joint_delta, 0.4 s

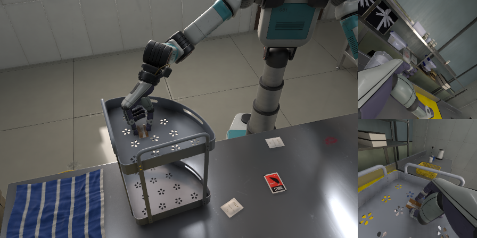R joints 49 48 -10 77 29 -79 67, 643 -537 330, 47 23 -85, 44 -90 0, 6, tips 16 31 122, 15 70 123, 6 34 81, -8 29 73, -17 31 65. L joints 41 19 5 119 45 -75 85, 581 168 517, 45 -89 -8, -89 -45 6, 93, tips 15 10 122, 21 -103 119, 4 -105 123, -13 -106 119, -28 -101 98. Torso joints 524. Camera 1268 -381 1003, -70 -5 -71, -5 100 -3

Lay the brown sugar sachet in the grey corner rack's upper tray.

R500500500500501500499519t499486499i500507500m500502505r499502506l500502506 L500499499500499500501500
